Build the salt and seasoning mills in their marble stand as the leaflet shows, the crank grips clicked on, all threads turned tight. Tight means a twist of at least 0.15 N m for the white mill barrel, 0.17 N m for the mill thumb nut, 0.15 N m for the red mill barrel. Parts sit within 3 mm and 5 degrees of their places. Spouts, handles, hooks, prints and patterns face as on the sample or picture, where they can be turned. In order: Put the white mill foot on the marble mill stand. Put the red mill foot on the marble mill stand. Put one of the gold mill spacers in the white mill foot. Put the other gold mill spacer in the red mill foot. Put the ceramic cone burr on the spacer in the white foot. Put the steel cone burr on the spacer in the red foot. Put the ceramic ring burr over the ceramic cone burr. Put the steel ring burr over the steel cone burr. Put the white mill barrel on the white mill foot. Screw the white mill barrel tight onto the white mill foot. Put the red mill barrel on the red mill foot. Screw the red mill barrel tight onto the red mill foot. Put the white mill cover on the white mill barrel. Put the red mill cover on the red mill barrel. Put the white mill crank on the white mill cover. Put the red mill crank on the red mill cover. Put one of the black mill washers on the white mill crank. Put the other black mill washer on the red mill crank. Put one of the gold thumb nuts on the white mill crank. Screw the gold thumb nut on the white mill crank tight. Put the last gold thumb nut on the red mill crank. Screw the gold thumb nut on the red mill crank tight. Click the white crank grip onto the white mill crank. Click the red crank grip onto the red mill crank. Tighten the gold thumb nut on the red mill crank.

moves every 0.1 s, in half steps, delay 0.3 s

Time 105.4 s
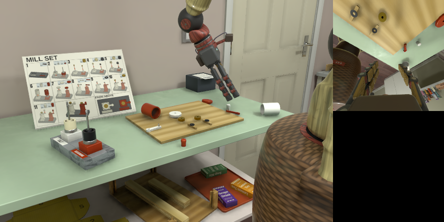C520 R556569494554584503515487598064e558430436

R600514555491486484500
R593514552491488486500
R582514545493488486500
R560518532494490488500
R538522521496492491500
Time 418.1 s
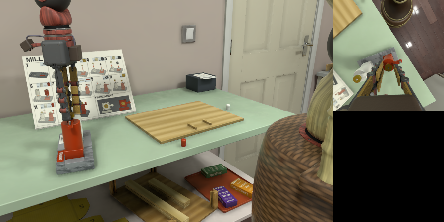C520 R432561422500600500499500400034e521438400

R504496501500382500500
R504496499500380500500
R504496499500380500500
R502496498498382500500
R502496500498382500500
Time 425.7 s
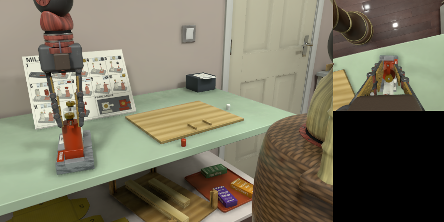C520 R434563416500600500406499465034e522437398

R499492514502458500500
R501494504502420500500
R504496499500398500500
R502496498500400500500
R504496499500434500500
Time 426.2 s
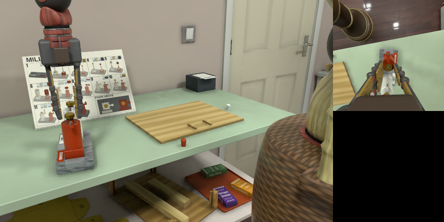C520 R432561422500600500415500448034e521438400

hold
R504496499500496500500
hold
R502498500500500500487
hold
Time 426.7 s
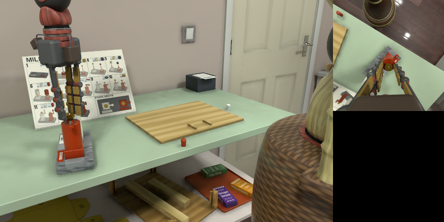C520 R432561422500600500456500410034e521438400

hold
hold
R504494499
hold
hold
hold
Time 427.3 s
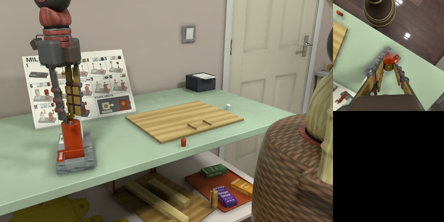C520 R432561422500600500456500410029e521438400

R504496499500508500500
R504496501500546500500
R504496501500588500500
R504496501500614500500
R506496499500618500500
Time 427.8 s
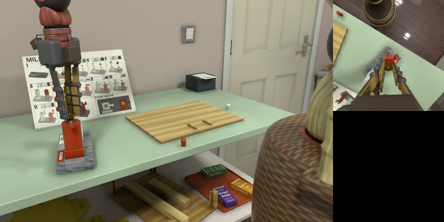C520 R432561422500600500452500412023e521438400

R506496499502618500500
R506496499502618500500
R504496499500618500500
R504496499500618500500
R504498499500618500500
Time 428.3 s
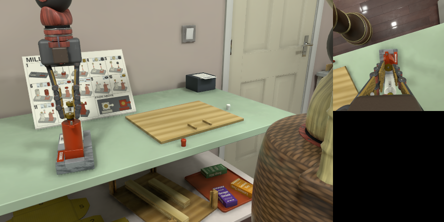C520 R432561422500600500400500502023e522438400

R505496497500620500500
R505496497500620500500
R503496497500618500500
R503498497500618500500
R502498498500618500500
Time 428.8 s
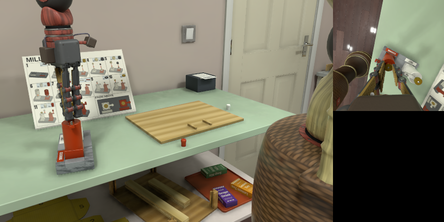C520 R432561422500600500442500582023e522438400

R502496498500618500500
R502496498500618500500
R502496498500618502500
R502496498500618502500
R502496498500620500500
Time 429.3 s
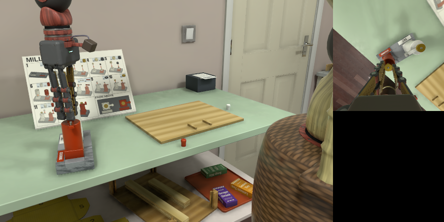C520 R432561422500600500550500587023e521438400

R500496498500620500500
R500496500500618500500
R502496500500618502500
R502496500500618502500
R502496500500618500500
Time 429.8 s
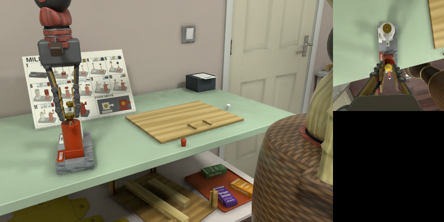C520 R432561421500600500599500510023e521438400

R502496500500618500500
R502496500500618500500
R504496501500618500500
R503496503500612500500
R502496500502574500500
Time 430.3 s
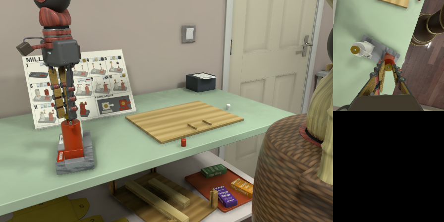C520 R432561422500600500560500420023e521438400

R502496500
hold
hold
R504496501500500502511
hold
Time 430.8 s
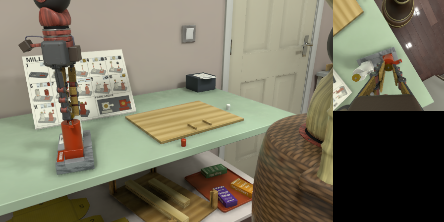C520 R432561422500600500501500400023e521438400

hold
hold
hold
hold
R502496498500476500500
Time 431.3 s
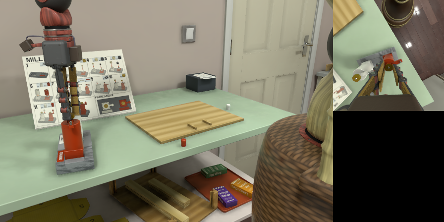C520 R432561422500600500500500400032e521438400

R502496498500436500500
R502496498500404500500
R504496499500390500500
R504496499500388500500
R504496501500390500500
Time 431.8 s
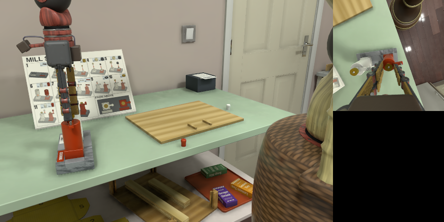C520 R432561422500600500537500407034e521438400

R504496501500390500500
R504496501500390500500
R504496499500388500500
R502496498500388500500
R502496498500390500500
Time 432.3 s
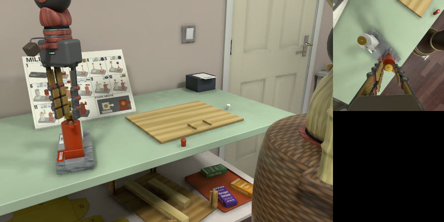C520 R432561422500600500598500479034e521438400

R504496499500390500500
R504496499500390500500
R504494501500390500500
R502496500500390500500
R502496500500388500500
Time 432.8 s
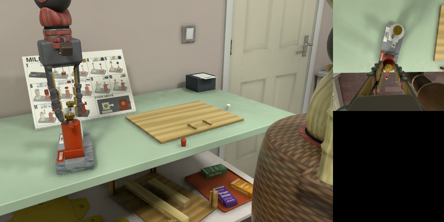C520 R432561422500600500572500569034e521438400

R504496499500388500500
R504496499500390500500
R504496499500390500500
R504496499500390500500
R502496498500390500500
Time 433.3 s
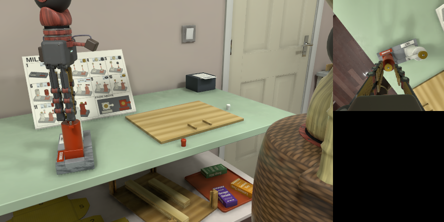C520 R432561422500600500483500599034e521438400

R502496500500390500500
R504496501500388500500
R504496501500388500500
R504496499500412500500
R502496498500454500500
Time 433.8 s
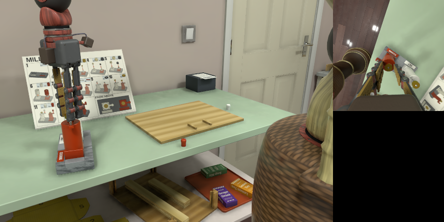C520 R432561422500600500409500542034e521438400

hold
hold
R504496499
R504496499500500502480
hold
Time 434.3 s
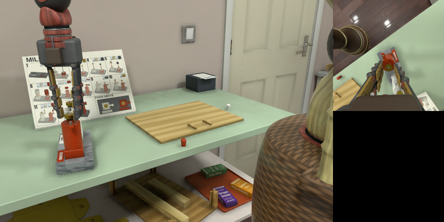C520 R432561422500600500400500503034e521438400

R504496501500500500500
hold
hold
hold
hold
R504496499
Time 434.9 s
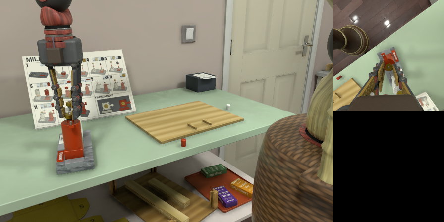C520 R432561422500600500400500503023e521438400

hold
hold
R502496498500524500500
R504496499500568500500
R505496497500602500500
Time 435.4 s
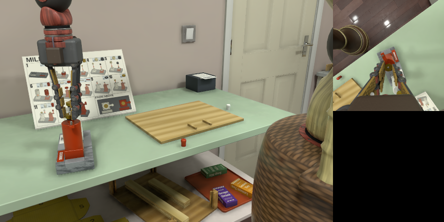C520 R432561422500600500400500503022e521438400

R505496497500614500500
R503496497500616500500
R503496497500616500500
R502500498500600500500
R504504499498574502500
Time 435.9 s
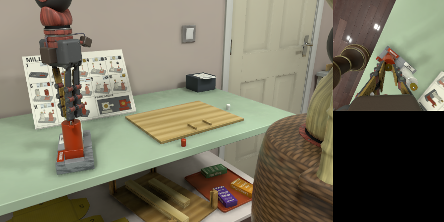C520 R432561422500600501433499574022e521438400

R504508499498552502500
R504512499500542500500
R502514498500554500500
R505514497498576500500
R505514497498592500500
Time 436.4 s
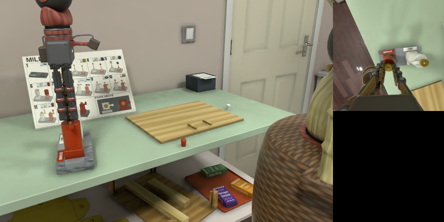C520 R432561422499600501489499599022e521438400

R505512497498598500500
R505512497498594500500
R505512497498584500500
R505512497500570500500
R505512497500556500500
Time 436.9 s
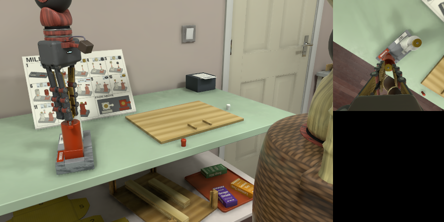C520 R432561422499600501560500580022e521438400

R505512497500538500500
R506510499498520500500
hold
hold
R505510497500530500500
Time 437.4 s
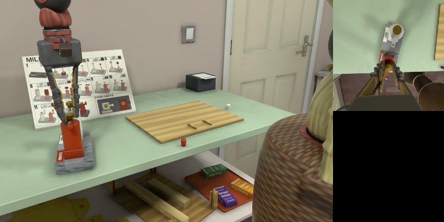C520 R432562422499600501587500549022e520438400

R505510497500554500500
R505510497500546500500
Re491520504
hold
hold
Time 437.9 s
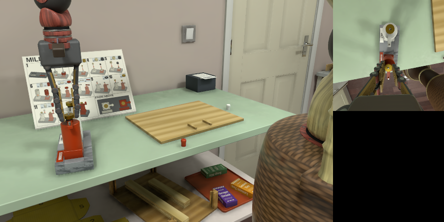C520 R432562422499600501596500527022e520438400

R504510499498530500500
R504510499498556500500
R506510499498546500500
R506510499500520500500
hold
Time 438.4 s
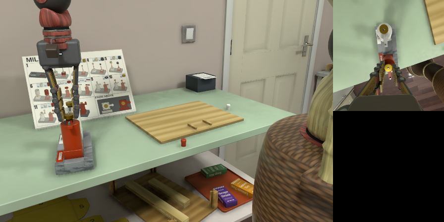C520 R432562421500600501600500505022e520439400

hold
R506508499498530500500
R504508499498556500500
R506508499500546500500
R506508499500520498500
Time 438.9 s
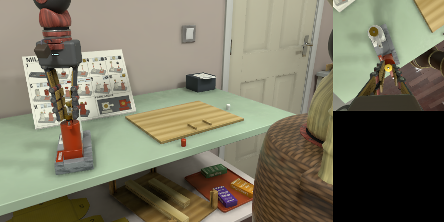C520 R432562421499600501600501490022e521439400

hold
hold
R506508499500532500500
R506508499500556500500
R506508499500546500500
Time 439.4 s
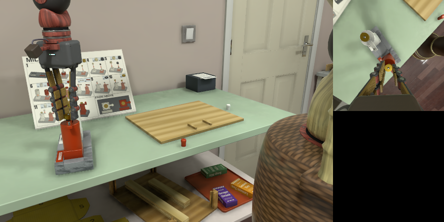C520 R431562421500600501595500470022e520439400

R506508499498520500500
hold
hold
R506502499
R506498499
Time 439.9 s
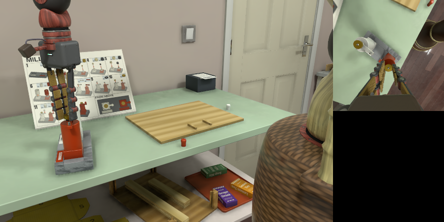C520 R431562421499600500584501446022e520439400

hold
hold
R506498499500500498513
hold
hold
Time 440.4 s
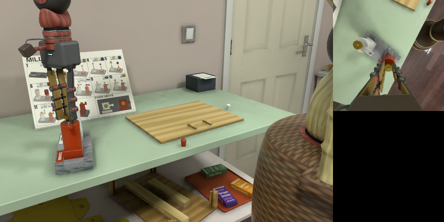C520 R431562421499600500584501445022e521439400

hold
hold
hold
hold
hold
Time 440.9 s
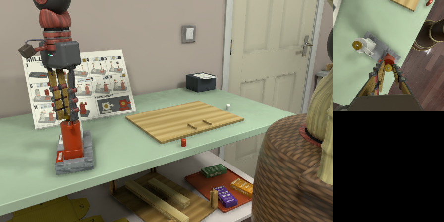C520 R432562421500600501584500445033e521439400

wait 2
R504472501
R511450507500498502500
R533446526500494502500
R559464546500492500500
R578486563500490500500
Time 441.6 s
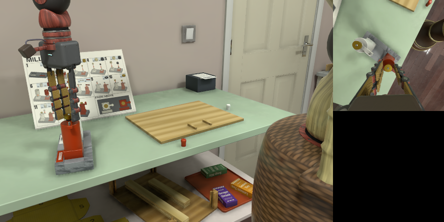C520 R432560422500600501584500446035e523437400

R586502573500490500500
R590514573500490498500
R588516573500488498500
R587518571500488498500
R585516570500490500500
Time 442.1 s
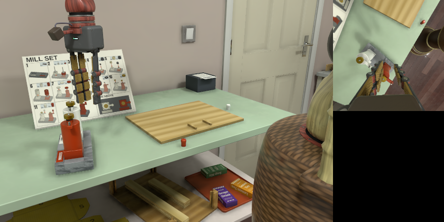C520 R448555436499600500588501452035e535430405

R585516568500490500500
R585516568502490498500
R585516570502488498500
R583516570502488498500
R583516568500490498500
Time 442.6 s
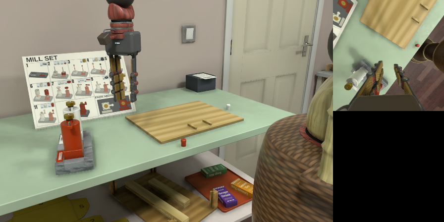C520 R472561456500600500592500462035e544428412

R583516568500490500500
R583516568502490500500
R585516568502490498500
R585516570502490498500
R583516570500488498500
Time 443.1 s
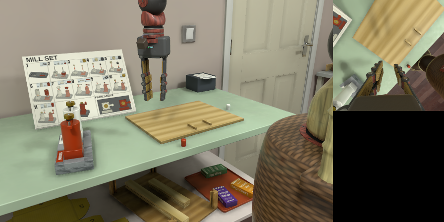C520 R492566474499600500596501471035e552428419

R583516570500488498500
R583516570502490498500
R583516568502490500500
R583516568502490500500
R585516570502490498500
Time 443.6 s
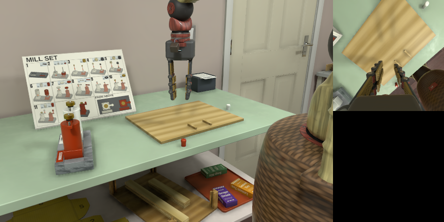C520 R511570490500600499598500479035e558430429

R585518570500488498500
R584518572500488498500
R586516575502490498500
R588516573502490498500
R587516571502488500500
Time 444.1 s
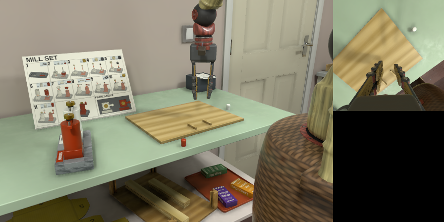C520 R532575508500600499599500489035e566434440

R581518567502488500500
R573518559502490498500
R554520543
R533522528502496498500
R513518513502496498500
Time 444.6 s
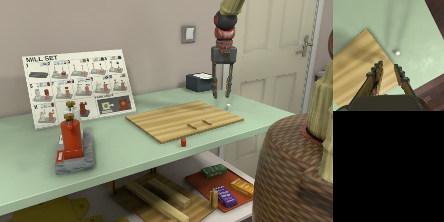C520 R554580526499600500600501499035e574441452

R505512503
hold
hold
R498496498500500500500
hold
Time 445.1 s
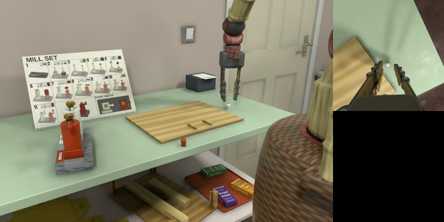C520 R560586532500600500600500502035e576444456

hold
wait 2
R499496496
R497496493
hold
R497496495
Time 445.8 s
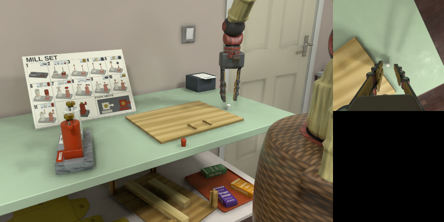C520 R560586532500600500600500502035e576444456

hold
hold
R498512500
R498526500
R498532500
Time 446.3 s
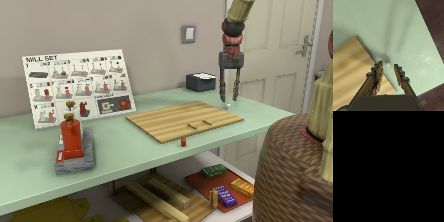C520 R559586532500600500600500502035e576444456

R498524500
R498518498
R499514496
hold
hold
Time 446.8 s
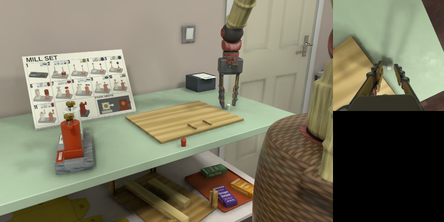C520 R559593532500600500600500502035e575448459

hold
R501496496
hold
hold
R500496498500500500474
hold
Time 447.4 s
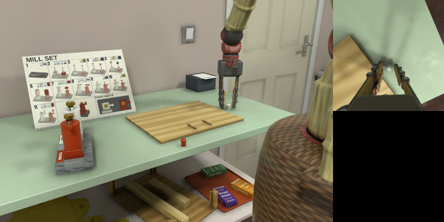C520 R559594532500600500600500502035e575449460

hold
hold
hold
hold
hold
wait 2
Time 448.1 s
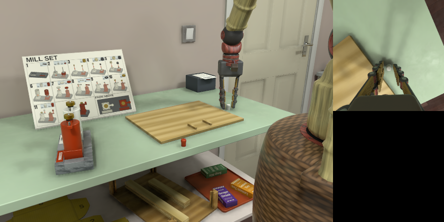C520 R559594532500600500600500502018e575449460

hold
hold
hold
hold
hold
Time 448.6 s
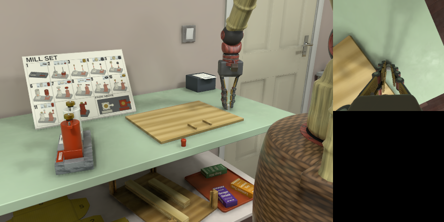C520 R559594532500600500600500502014e575449460

R499472496
R495444495500498500500
R488412491
R476402480500496500500
R458400470500496500500
R440414458498496500500
R424438446498496500500
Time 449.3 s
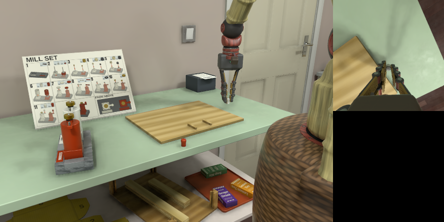C520 R558582531500600500600500503014e575440452

R415458440498496500500
R412474437500496500500
R411482439500496502500
R414486438
R415486440498496502500
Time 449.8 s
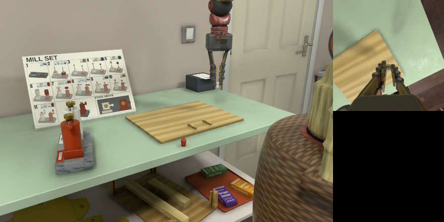C520 R538565518501600501600499507014e569431439

R415486440
R415488440500496502500
R417486440500496502500
R419486441
R417486442500496502500
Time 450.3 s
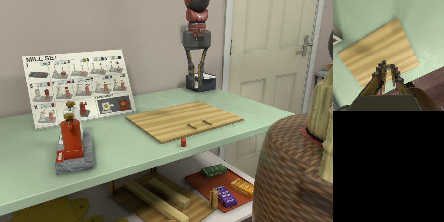C520 R518562504501600500600499510014e561429431

R417488442
R417488442500496502500
R419488443
R419486443498496500500
R419486443
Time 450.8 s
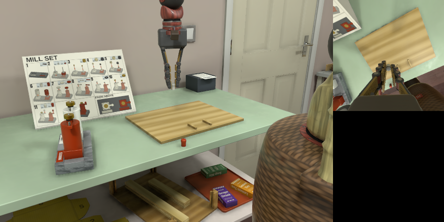C520 R494559487500600501599500513014e552428424

R419486443500496502500
R419486443
R419484443500496502500
R419486443
R415488440498496502500
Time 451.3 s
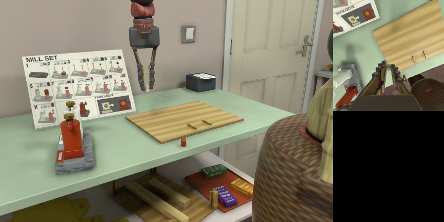C520 R472557473501600501599499516014e543430419

R411486439500496502500
R410484437500496502500
R410484437500496502500
R414484438
R417488440500496502500
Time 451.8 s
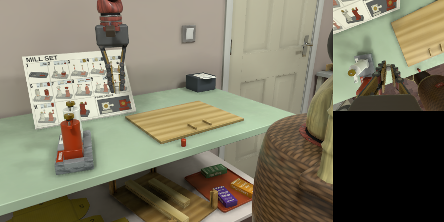C520 R452554459501600501598499519014e532434414

R425490448
R438496455500496502500
R456504470
R476508480
R492510490
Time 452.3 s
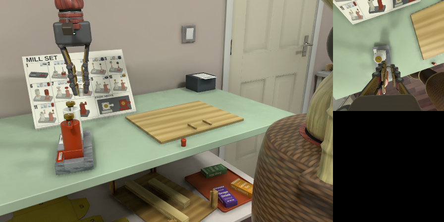C520 R430552444501600501598499522014e520440409

R499504496
hold
hold
hold
hold
